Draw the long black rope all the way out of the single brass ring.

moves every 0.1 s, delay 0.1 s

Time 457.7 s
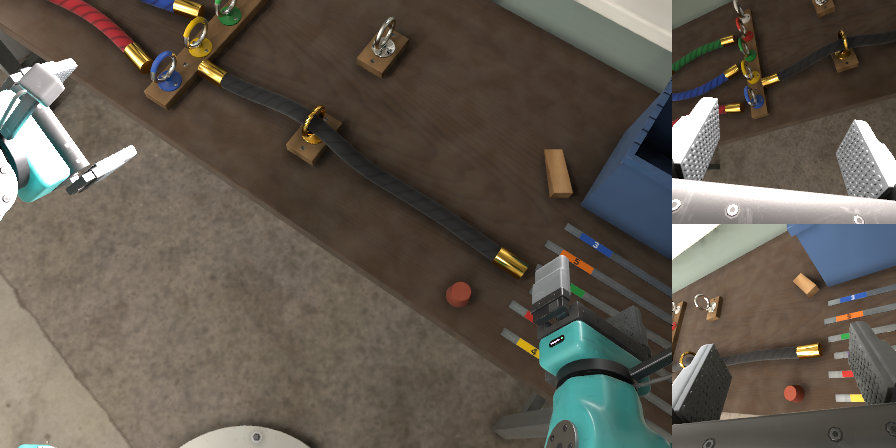C570 R567663286522545586583538459094 L435645329546554570555544429094

hold
R496503504499497499500
R491507511498493498497
R485511518497490496500
R481514523497487495500
R480515524496485494500
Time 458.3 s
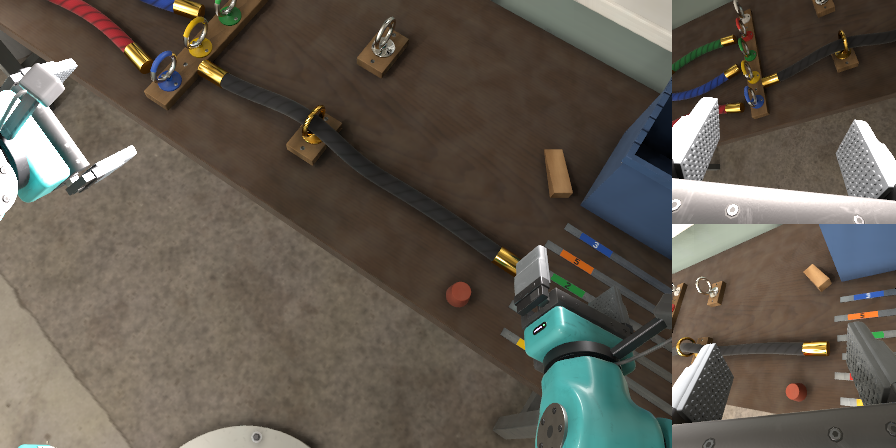C570 R561667293512548587590532470091 L435645329546554570555544429094

R480516524495484494496
R479516524495484494500
R479515523496485494500
R479515524496484494500
R479516524496484495496
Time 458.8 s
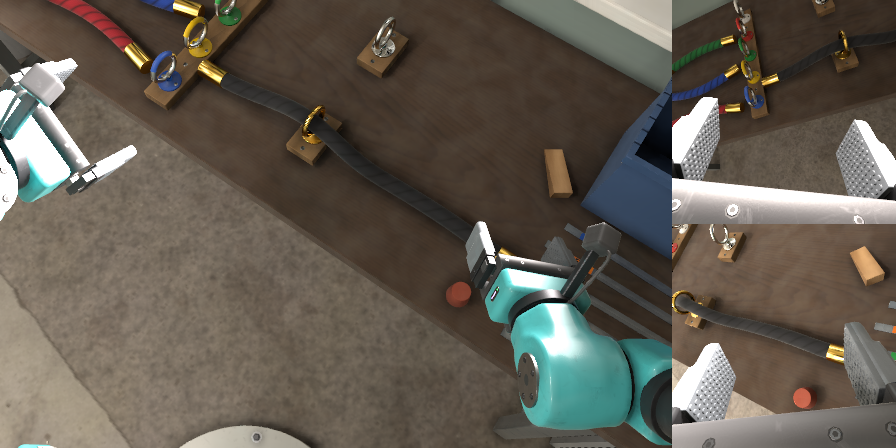C570 R548677307491555583598518499083 L435645329546554570555544429094

R479516523495484495500
R480515522495484494500
R481515522496484494500
R480516523495484494497
R479515522495484494500
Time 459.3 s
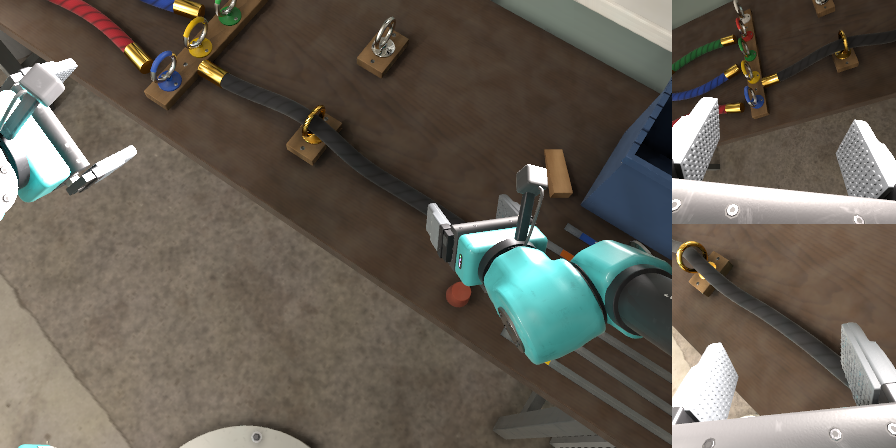C570 R538684318475563574596510525080 L435645329546554570555544429094

R479515522495485494500
R480516523495484494500
R480516523495484494496
R480516522496485494500
R481516521496486494500
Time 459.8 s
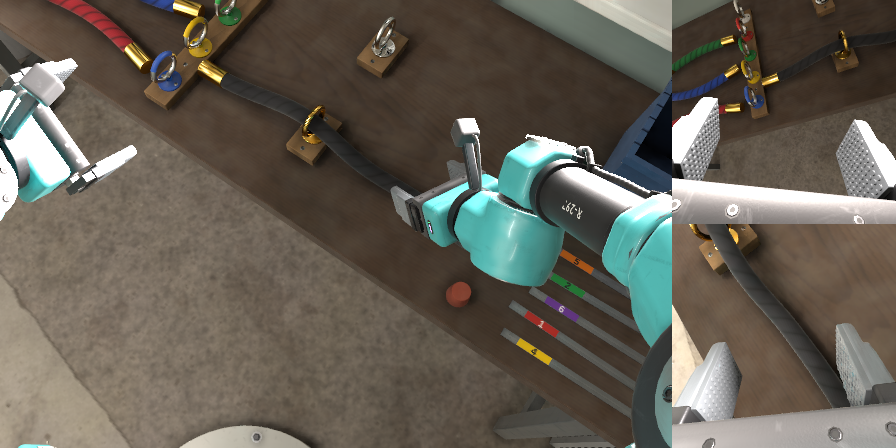C570 R527693331462572559585503552076 L435645329546554570555544429094

R484514518496488494500
R486511515497490495500
R491507510498493497500
hold
hold
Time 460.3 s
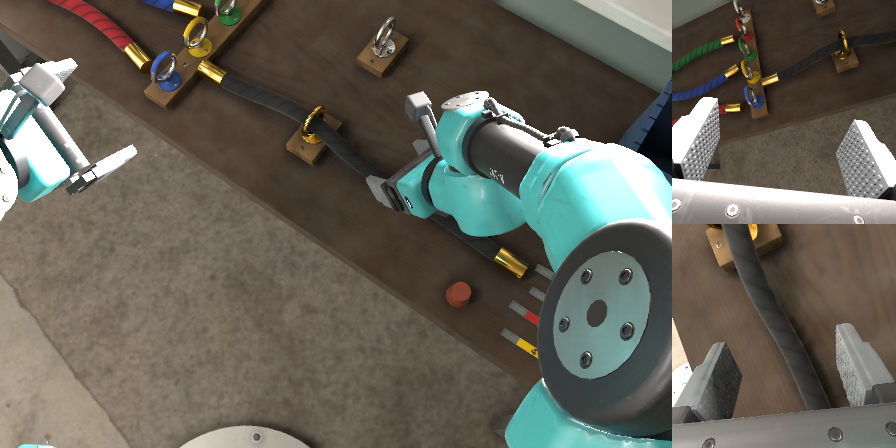C570 R521698337458577549576500565076 L435645329546554570555544429094

hold
hold
R497509503500500500497
R495517507500500500496
R494521508
R496519506500501501496
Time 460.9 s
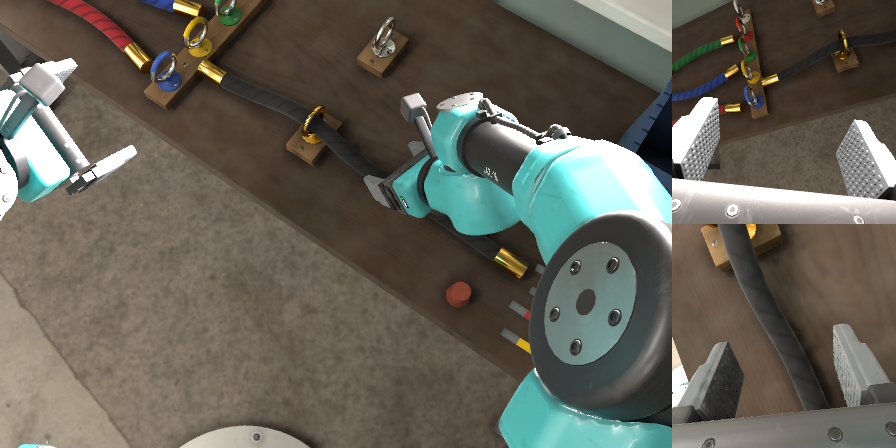C570 R520703339459577549576500565072 L435645329546554570555544429094

R498519503
R499517501501500500492
R499514501
R500510500500500500460
R501506500500500500460
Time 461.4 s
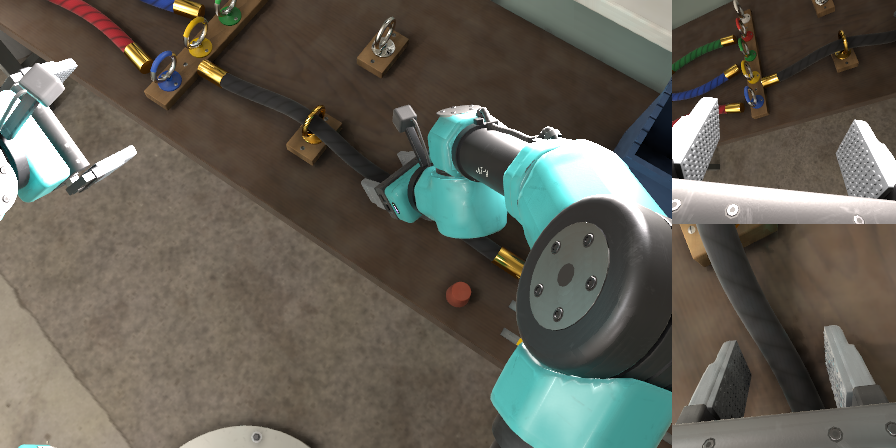C570 R519712341458576549576500564055 L435645329546554570555544429094

R501503500500500500460
R500501500500500500460
R499500500500500500490
R499500500500500500490
R500500500500500500490
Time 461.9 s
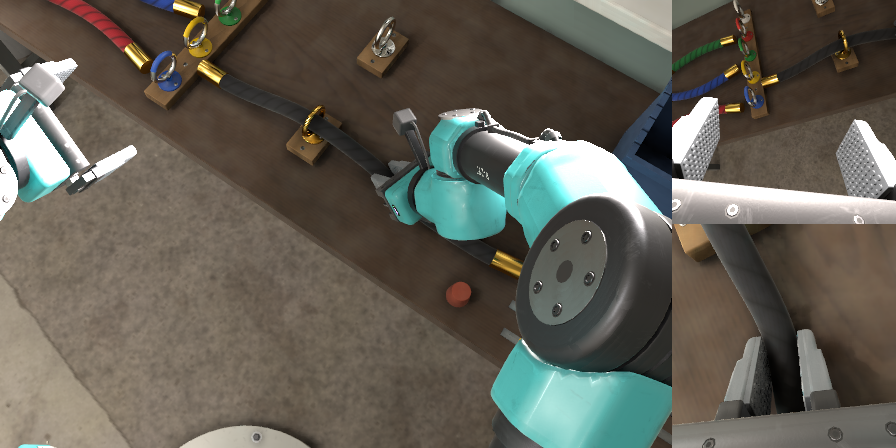C570 R519713340458576549576500565023 L435645329546554570555544429094

R500500500500500500490
R500500500500501500490
R500500500500501500490
hold
hold
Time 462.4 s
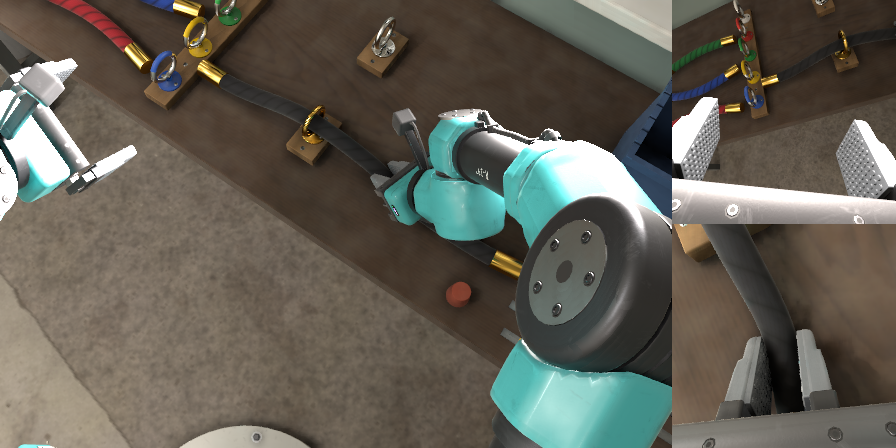C570 R519713340459576550577500564023 L435645329546554570555544429094

R503488502499499500500
R506474504
R508464504
R509460504
R510457504
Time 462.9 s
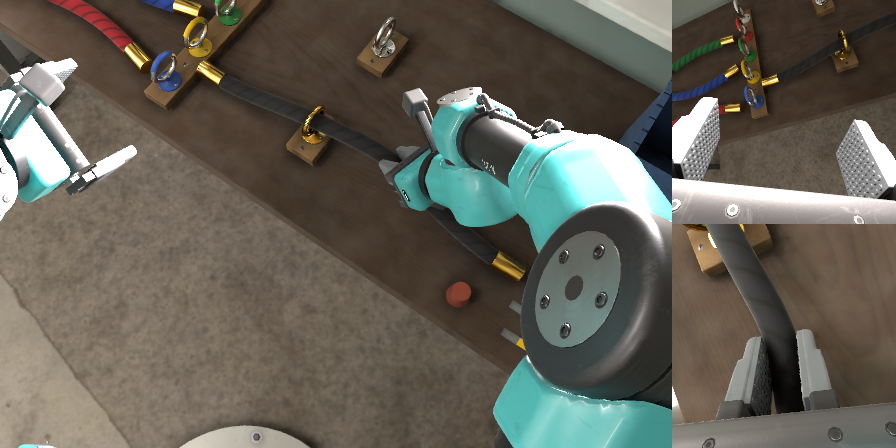C570 R523696342458577549576500565023 L435645329546554570555544429094

R512457503
R516459500500501500500
R520462496501502500500
R524465492501503500500
R528467488501503500500
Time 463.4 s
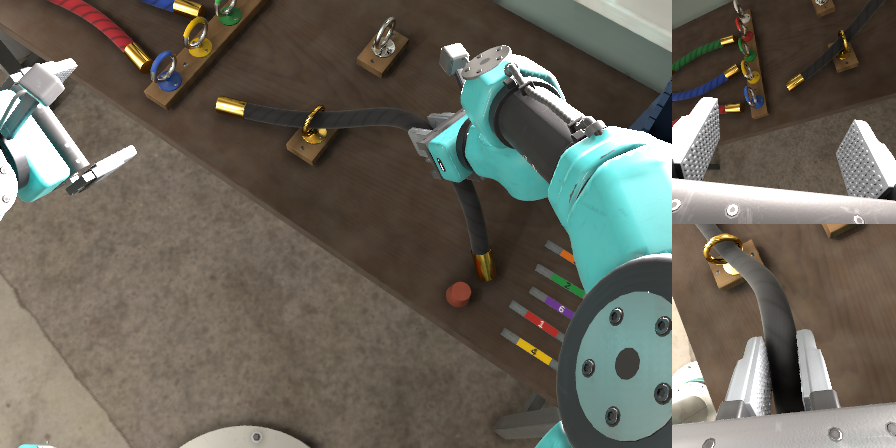C570 R532677341459576550578500563023 L435645329546554570555544429094

R530471486501504501500
R532472485501504501500
R532472485500504501500
R532472485500504500500
R532472485501504500500
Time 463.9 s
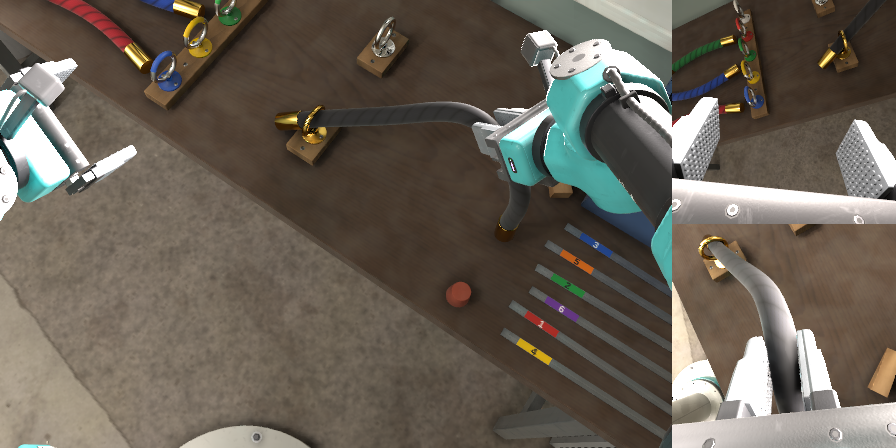C570 R549661333462575554582500557023 L435645329546554570555544429094

R532473485501504500500
R532473484500504501500
R531473484500504501500
R530473485501504500500
R528476487501504500500
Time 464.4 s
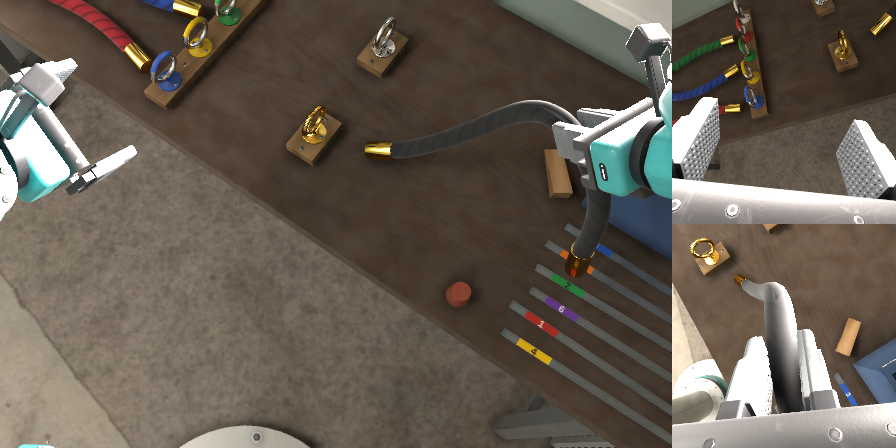C570 R568645324466574559587500550023 L435645329546554570555544429094

R523480489
R517485492500502500500
R509492496
hold
hold
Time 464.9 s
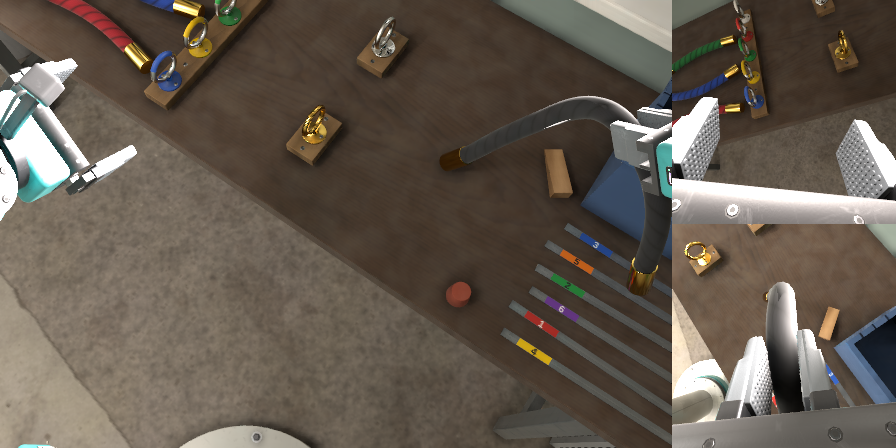C570 R574640322468574559588500548023 L435645329546554570555544429094

hold
R494504508501500500500
R487509517
R482514525500499500500
R480516529500498500500
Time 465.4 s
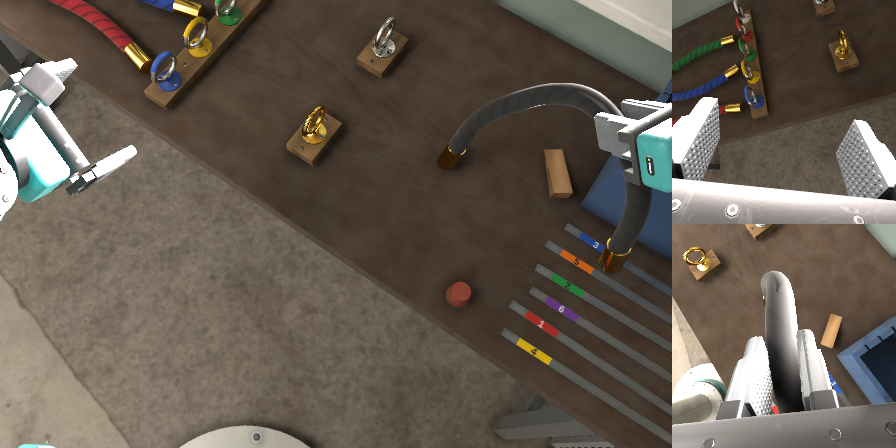C570 R568645330467573560587500549023 L435645329546554570555544429094

R477518533
R477518535500499500500
R476519536500498500500
R476519535500498500500
R476519533500498500500
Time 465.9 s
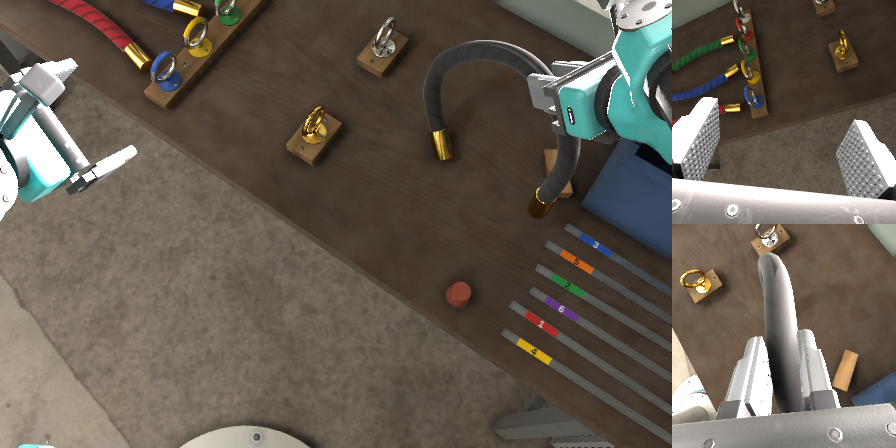C570 R555655349465573558586500552023 L435645329546554570555544429094

R476522532500498500500
R477526527500498499500
R477531520500497499500
R478536510499497500500
R479540503499497500500
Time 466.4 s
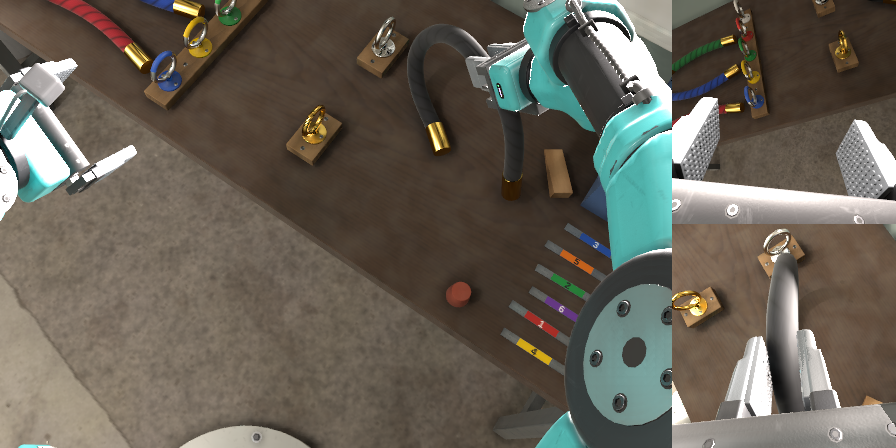C570 R543670359462574556583500555023 L435645329546554570555544429094

R481542497499496499500
R482543495499496499500
R482544494499496499500
R482542494499496499500
R482542494499496500500
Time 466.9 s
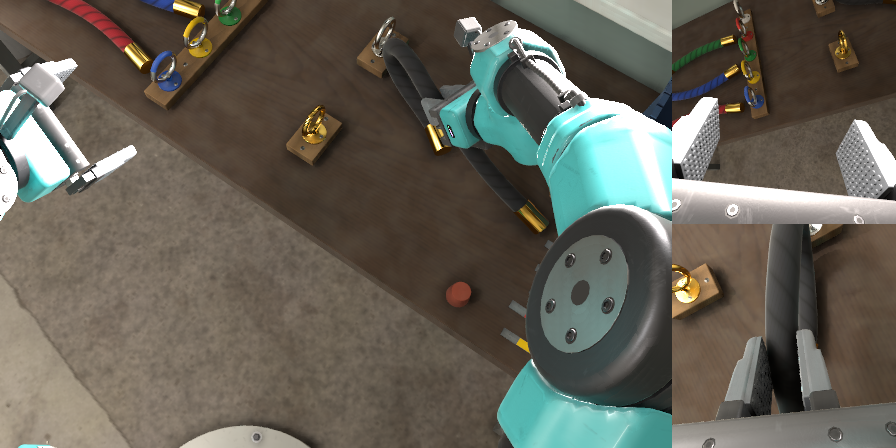C570 R532696357459575551578500562023 L435645329546554570555544429094

R484538494499497500500
R487532495499498499500
R489526496500498499500
R492520497500498500500
R495513498500498500532
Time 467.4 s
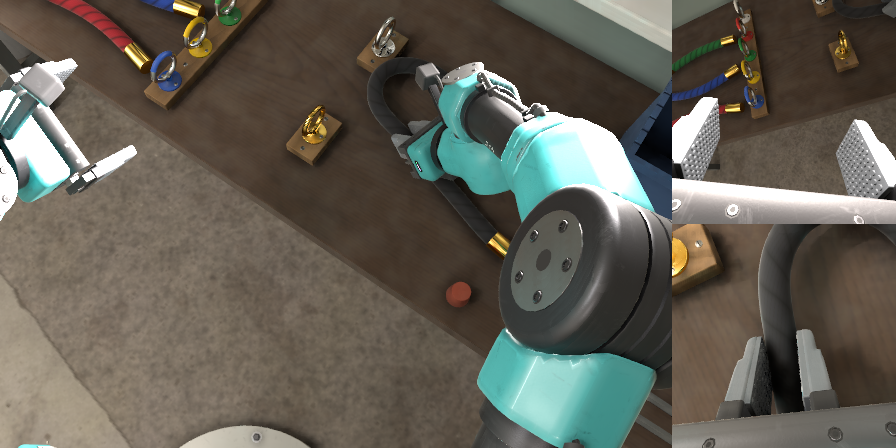C570 R525711354458576549575500566024 L435645329546554570555544429094

R497507499
R499503500
hold
hold
hold
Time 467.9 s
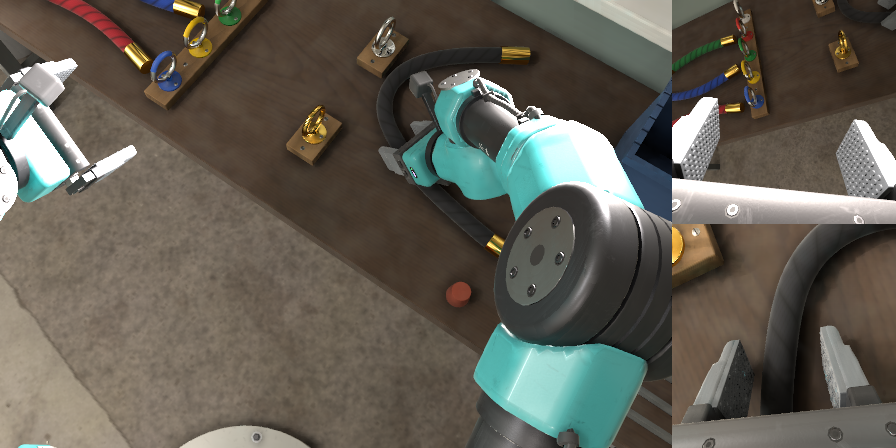C570 R525712354457576549575500566055 L435645329546554570555544429094

R500489500499501500504
R501477499499501500510
R500469498
R499466496500500500508
R498462490
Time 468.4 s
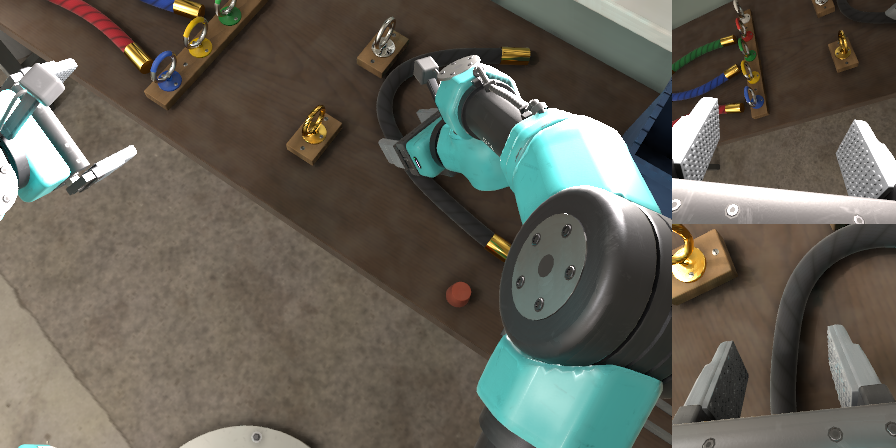C570 R525698353458576549576500565073 L435645329546554570555544429094

R498460484500499500509
R496461479
R495462477499500500508
R495464478
R496468480500500500505
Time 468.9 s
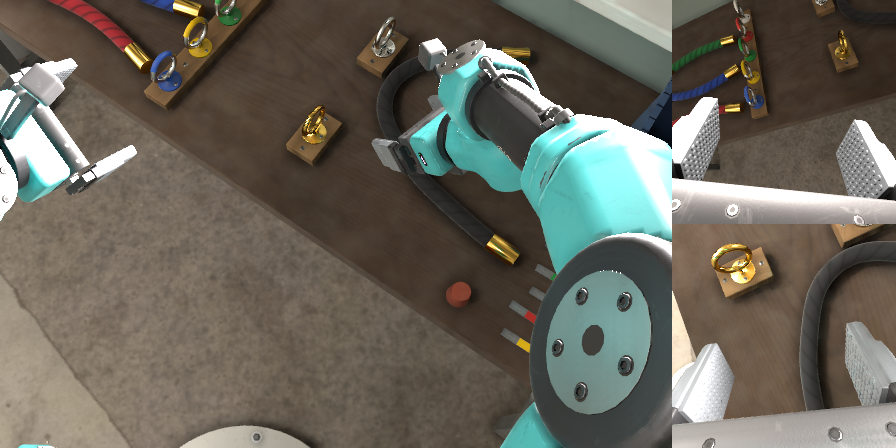C570 R523679342458577548575500566089 L435645329546554570555544429094

R497474484
R498480487
R499490493
hold
hold
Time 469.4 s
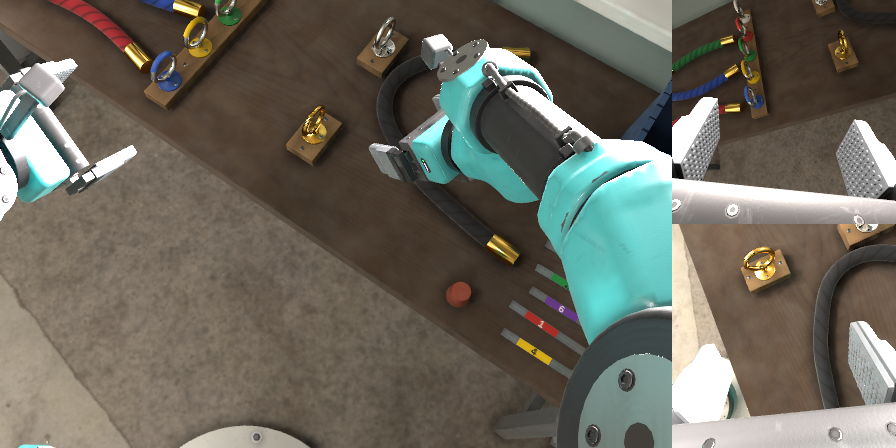C570 R522670337458577548575500566094 L435645329546554570555544429094

hold
hold
hold
hold
hold
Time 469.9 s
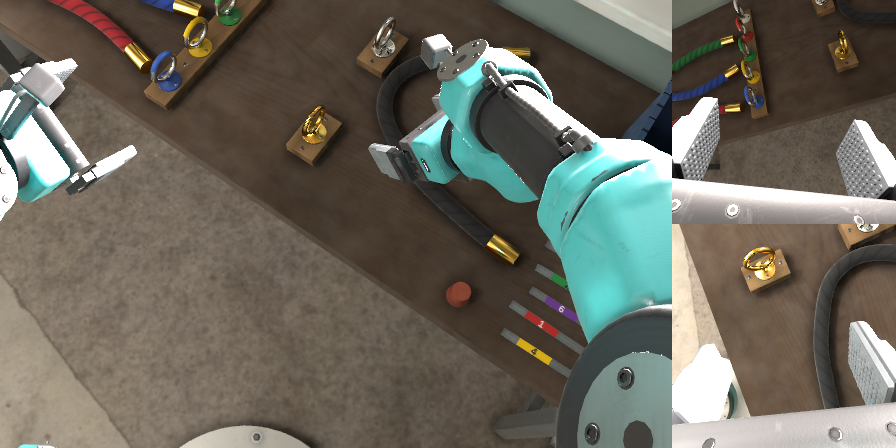C570 R522670337458577548575500566094 L435645329546554570555544429094

hold
hold
hold
hold
hold
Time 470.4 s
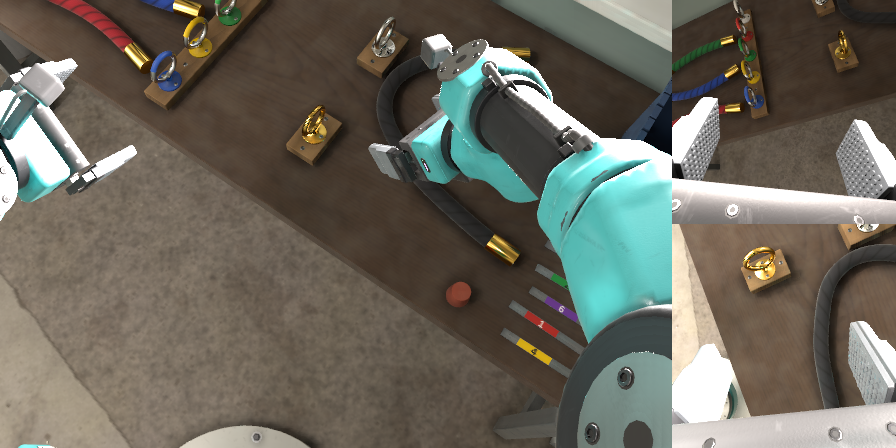C570 R522670337458577548575500566094 L435645329546554570555544429094

done
